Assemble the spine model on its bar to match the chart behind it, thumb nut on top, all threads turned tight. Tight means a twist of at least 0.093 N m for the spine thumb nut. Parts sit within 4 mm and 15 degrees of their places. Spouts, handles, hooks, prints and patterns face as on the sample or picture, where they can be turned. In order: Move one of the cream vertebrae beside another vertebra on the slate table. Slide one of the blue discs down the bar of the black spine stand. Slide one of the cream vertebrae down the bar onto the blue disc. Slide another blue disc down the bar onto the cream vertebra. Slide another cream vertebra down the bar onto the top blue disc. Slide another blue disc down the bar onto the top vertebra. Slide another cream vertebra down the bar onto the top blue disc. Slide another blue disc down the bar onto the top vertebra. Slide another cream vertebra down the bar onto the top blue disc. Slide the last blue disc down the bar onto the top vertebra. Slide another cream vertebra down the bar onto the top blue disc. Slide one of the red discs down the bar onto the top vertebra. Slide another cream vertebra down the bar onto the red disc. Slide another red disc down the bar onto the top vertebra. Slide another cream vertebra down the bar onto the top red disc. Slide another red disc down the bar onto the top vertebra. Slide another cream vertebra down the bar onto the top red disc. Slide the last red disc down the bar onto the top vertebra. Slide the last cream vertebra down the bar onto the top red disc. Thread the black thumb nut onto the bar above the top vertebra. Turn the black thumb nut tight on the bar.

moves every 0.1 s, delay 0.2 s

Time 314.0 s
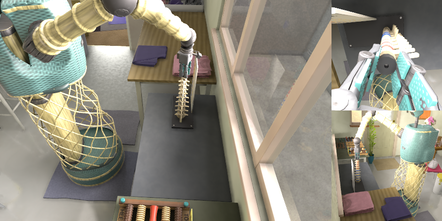C546 R532690514500600501457501410029e466562442

R498500501499553500500e494478533
R499500501499552500500
R499500502499544500500
R499500502500531500500
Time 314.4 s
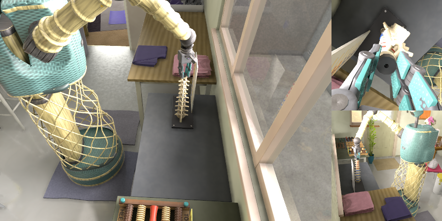C546 R532690514500600501403500476029e464553454

R500500501500517500500
hold
R500500501500501500500
hold
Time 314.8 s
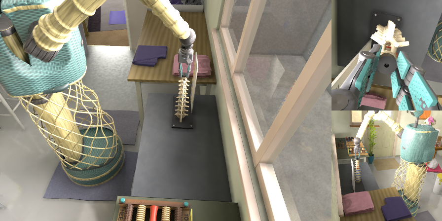C546 R532690514500600501401500516028e462548463

R500500501500500500495
R500500501500504500500
R499500501500508500500
R499500501500511501500
R499500501500512501500e499496511
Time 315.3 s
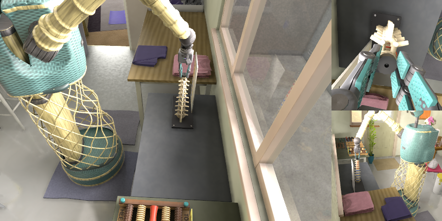C546 R532690514500600501402500520028e462548464

R499500501500509500500
hold
hold
R499500501500507501500
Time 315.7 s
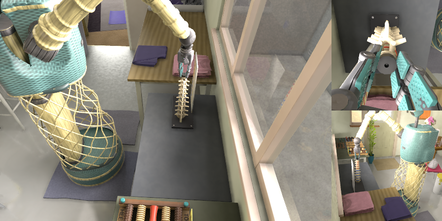C546 R531690514500600501406500533028e462546467

R499500501500514501500
R499500501500517500500
R499500501500516500500
R500500501500512501500
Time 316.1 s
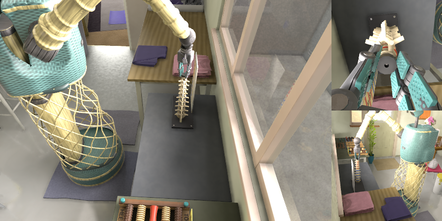C546 R531690514500600501411500545028e461545470

hold
hold
R499500500500504500525
hold
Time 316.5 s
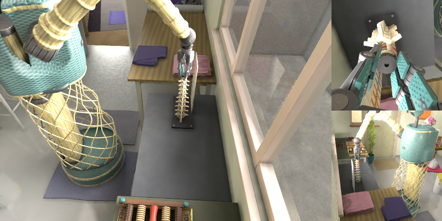C546 R532690514500600501415500553027e461545472

hold
hold
R500498500
R499489501
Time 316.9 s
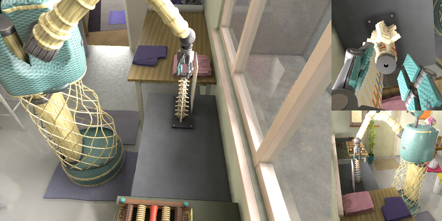C546 R531690514500600501417500556053e461544473

R498478501500500500538
R495468501
R491463500
R485462500
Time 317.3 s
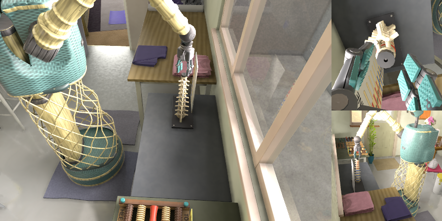C546 R531684514500600501417500556059e459542472

R481465501
R476469502
R472475503
R474482503
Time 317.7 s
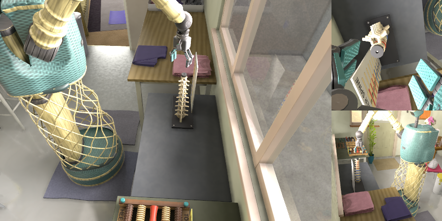C546 R524668514500600501417500556091e449532468

R479489502
R489495501
hold
hold
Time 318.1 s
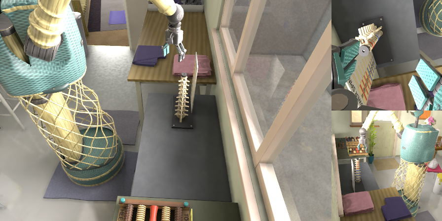C546 R514661515501600501417500556091e439524467

hold
hold
hold
hold
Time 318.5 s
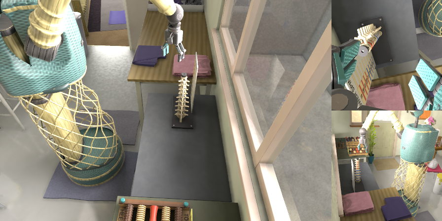C546 R514661515500600501417500556091e439524466

hold
hold
hold
hold
hold
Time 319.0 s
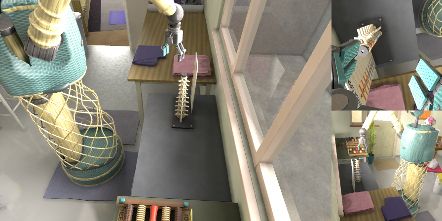C546 R514661515500600501417500556091e439524466

hold
hold
hold
hold
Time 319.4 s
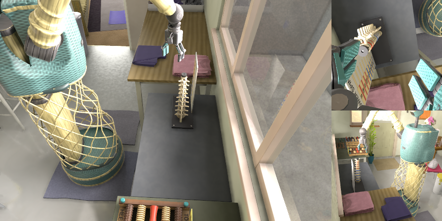C546 R514661515500600501417500556091e439524466

hold
hold
hold
hold
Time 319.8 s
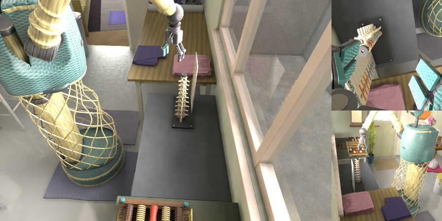C546 R514661515500600501417500556091e439524466

done
